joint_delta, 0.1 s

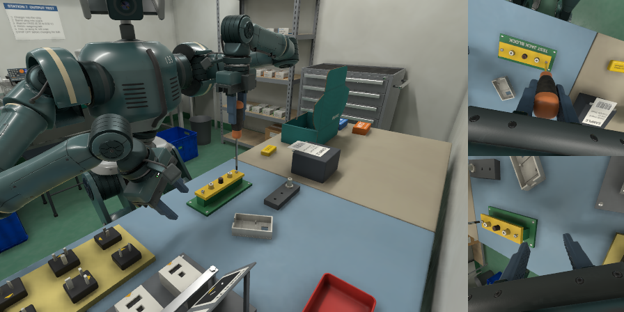R joints 40 50 -37 123 -95 88 36, 377 -142 82, 2 50 -87, 37 -81 -45, 56. L joints 101 34 -78 117 -73 101 -90, 351 93 211, 0 -1 -100, -6 100 -1, 29. Torso joints 343. Base. Camera 775 -405 413, -59 68 -43, 76 65 -1

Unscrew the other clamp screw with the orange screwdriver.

R498500499500498498499500 L497500498500498500255471 T501 B500500500
